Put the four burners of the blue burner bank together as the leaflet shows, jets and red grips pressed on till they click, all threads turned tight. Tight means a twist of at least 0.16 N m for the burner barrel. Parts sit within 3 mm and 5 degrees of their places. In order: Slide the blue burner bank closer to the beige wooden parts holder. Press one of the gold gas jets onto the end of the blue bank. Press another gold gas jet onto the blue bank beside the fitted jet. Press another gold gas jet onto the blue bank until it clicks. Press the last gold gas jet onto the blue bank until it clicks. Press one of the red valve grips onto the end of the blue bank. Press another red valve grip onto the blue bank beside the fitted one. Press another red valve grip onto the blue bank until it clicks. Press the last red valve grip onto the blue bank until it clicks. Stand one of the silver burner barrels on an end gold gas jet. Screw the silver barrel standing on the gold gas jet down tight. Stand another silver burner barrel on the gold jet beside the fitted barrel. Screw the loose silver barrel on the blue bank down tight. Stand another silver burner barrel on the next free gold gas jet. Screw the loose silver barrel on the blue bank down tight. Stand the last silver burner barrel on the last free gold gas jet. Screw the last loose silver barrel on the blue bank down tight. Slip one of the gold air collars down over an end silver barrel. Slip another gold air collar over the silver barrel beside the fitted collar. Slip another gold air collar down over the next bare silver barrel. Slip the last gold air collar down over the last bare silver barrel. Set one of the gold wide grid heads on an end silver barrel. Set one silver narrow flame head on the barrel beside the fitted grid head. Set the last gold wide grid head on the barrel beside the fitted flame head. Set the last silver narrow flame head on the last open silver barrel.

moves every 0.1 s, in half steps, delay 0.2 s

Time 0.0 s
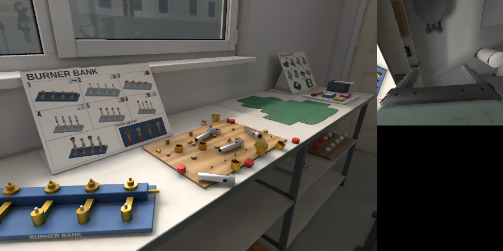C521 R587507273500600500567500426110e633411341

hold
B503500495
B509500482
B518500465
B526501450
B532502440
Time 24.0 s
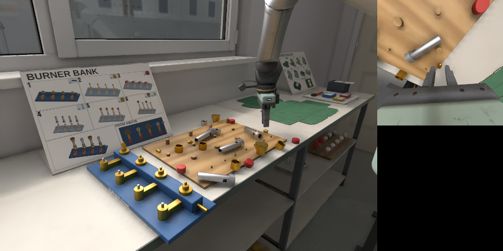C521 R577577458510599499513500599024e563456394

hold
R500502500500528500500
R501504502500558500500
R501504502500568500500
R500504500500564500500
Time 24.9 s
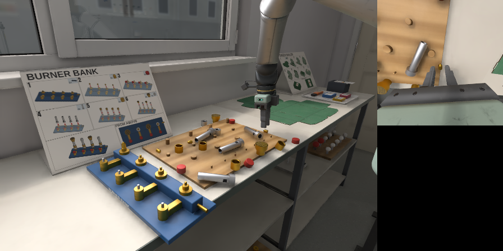C521 R577579459508599493563500578024e559463395

R500518500
R500512500
hold
R500502500
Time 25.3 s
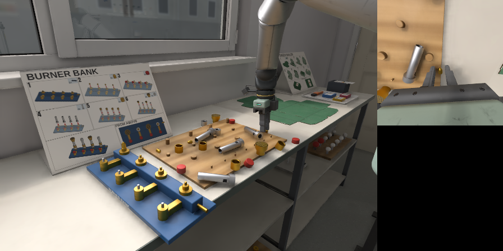C521 R577583459508599493565500576024e559465396

hold
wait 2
R500500500500500500476
hold
hold
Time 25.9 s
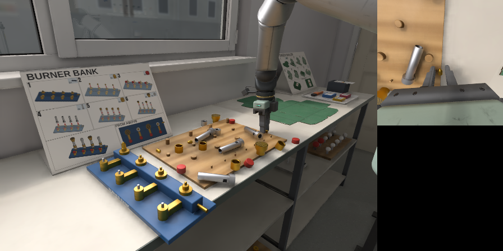C521 R577584459508599493565500576012e559465396

hold
R499492498
R496476497501498502500
R476460487506490508500
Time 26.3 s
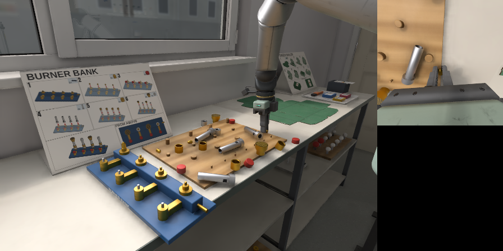C521 R577583459508599493565500576011e559465396

R446448470512476516500
R421446455516464525500
R405456445518458533500
R397468438518454538500
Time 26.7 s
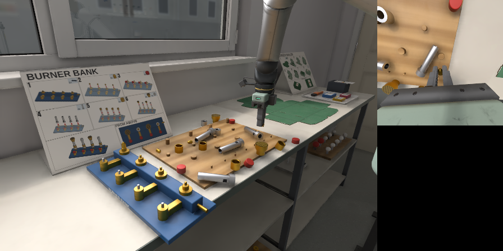C521 R566573453496600502551500586011e562450388

R393474433514452540500
R392476432509452542500e554460512
R391480430505452544500
R391484428501450544500
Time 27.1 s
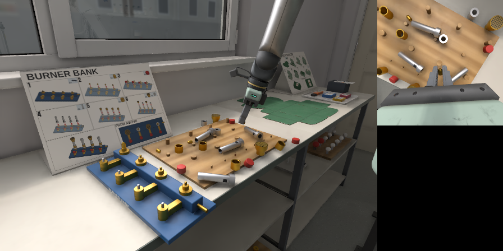C521 R542567438465594506517500599011e575436386

R391484428497450546500
R390486426495450545500
R392488423490450545500
R394490422485450543500
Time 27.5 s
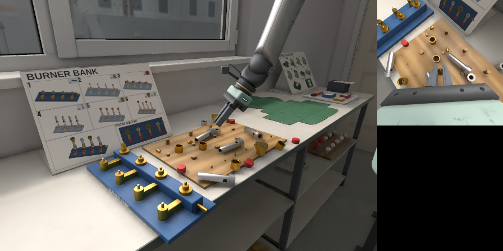C521 R518563422438577487479500598011e577439391

R399492422479450541500
R401494421477450540500
R402496420473452537500
R407498420470452534500
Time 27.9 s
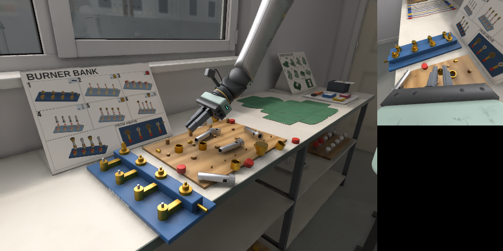C521 R495561404429552452444500583011e569453399

R409502421468450531500
R419508432469456524500
R433514443473464517500
R458518462479476512500
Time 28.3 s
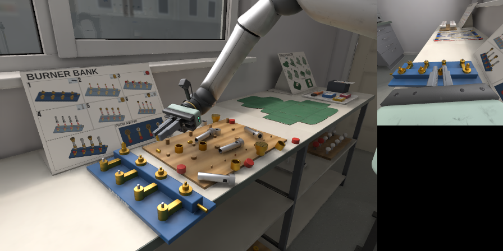C521 R475561387444522420418500557011e558479403

R480522481488488508500
R495518494
R499508498500498500500
R500502500
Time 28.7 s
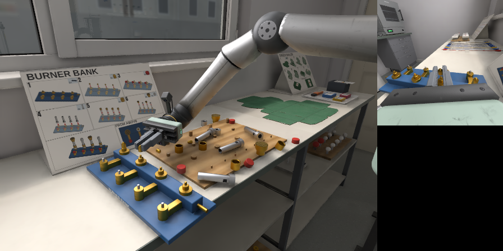C521 R469565382453511412412500547011e553495402

hold
hold
hold
R500504500
R500508500
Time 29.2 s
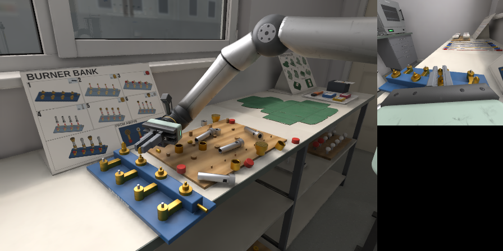C521 R469565382454511412411500546011e553495402

R500512500
R500514500
R500510500
hold
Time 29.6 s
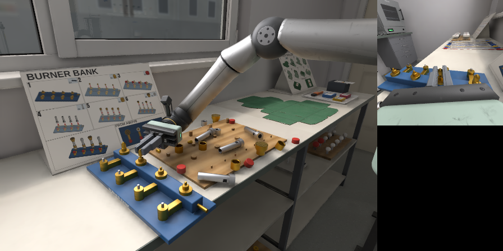C521 R469567381454511412411500546011e553498402

hold
R500508500
R500516500
R500522500
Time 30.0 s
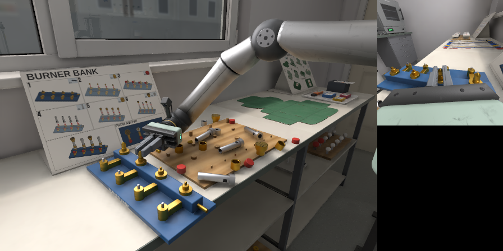C521 R469568381454511412411500546011e553499402

R500528500
hold
hold
R500514500503500496500
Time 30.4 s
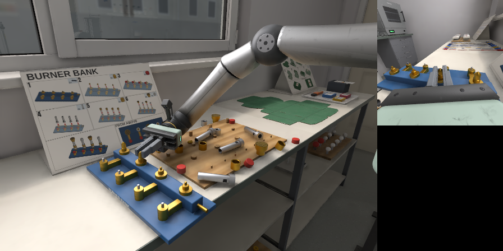C521 R469568381454508411411499546011e553501402

R500504500502500499513
R500500500
hold
R503490505505500497500
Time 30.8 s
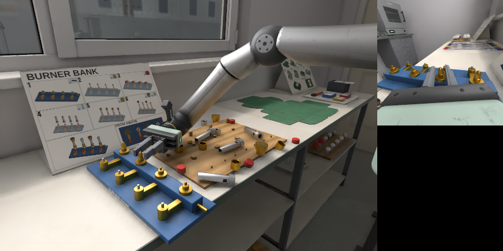C521 R469569381454508411411499546024e553501402

R508488512511498495500
R521494525529496486500
R533506542546494476518
R541510554556492473500
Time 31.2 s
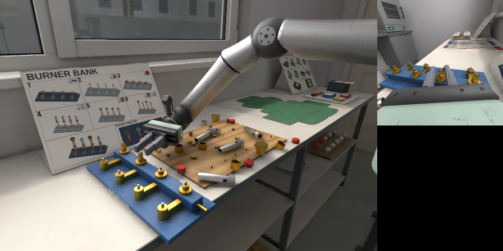C521 R471567384456521413410499545024e553493401

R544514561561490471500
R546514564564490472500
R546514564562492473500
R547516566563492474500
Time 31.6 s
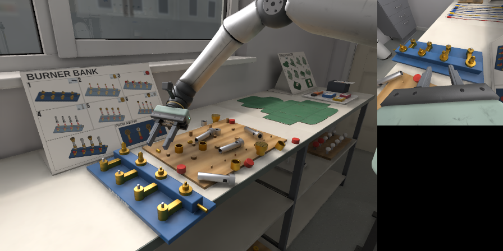C521 R481570398470565430408499538042e552475393

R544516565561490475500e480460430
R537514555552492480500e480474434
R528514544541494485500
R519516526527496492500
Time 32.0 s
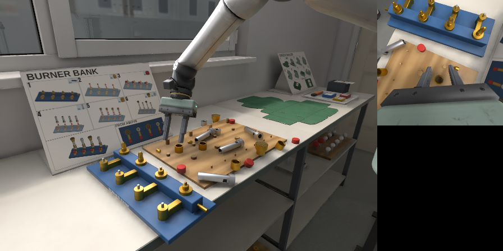C521 R491573412487593464405500533042e549465380

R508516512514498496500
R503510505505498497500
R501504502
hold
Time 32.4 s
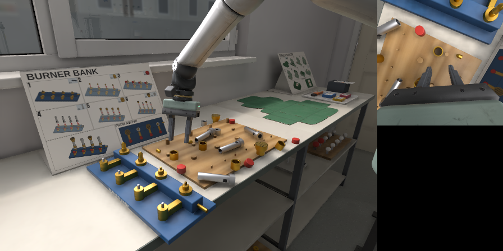C521 R493575416492597477405500530042e547465375

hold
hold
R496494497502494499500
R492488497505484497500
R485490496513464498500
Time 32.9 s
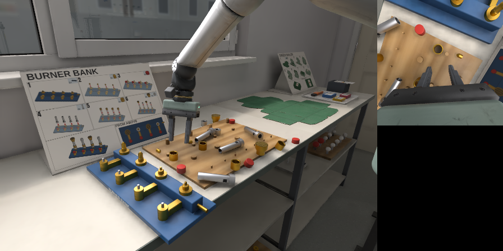C521 R493575416493597477404500530042e547465375

R475496494519444498500
R468500493521434499500
R466502494523430502500
R466504494523430507500
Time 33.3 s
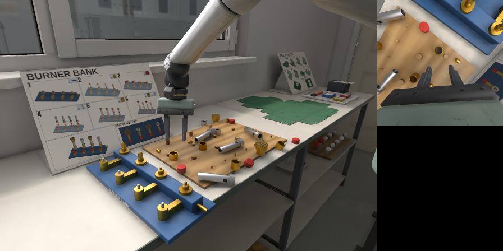C521 R489574414500599486400500497042e544467370

R465504492521432508484
R469506495518442509500
R473508495513452509500
R483510497507468506500
